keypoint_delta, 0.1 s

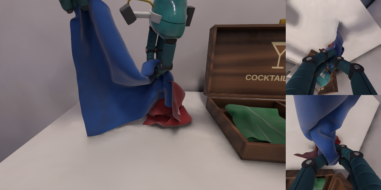R 33 68 319, -9 93 37, -25 -38 89, 0, tips 0 -2 145, 12 4 148, -12 2 146. L -109 -58 251, 32 94 14, -49 4 87, 0, tips 0 -2 143, 12 -1 145, -12 -5 148. Base. Head 6 22. Camera 213, 0 37 93, 100 0 0

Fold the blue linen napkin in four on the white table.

R500520494498499500498499500t500523486i500478488m500482490 L512488507481506494481507494t500480487i500515492m500523488 B500500500
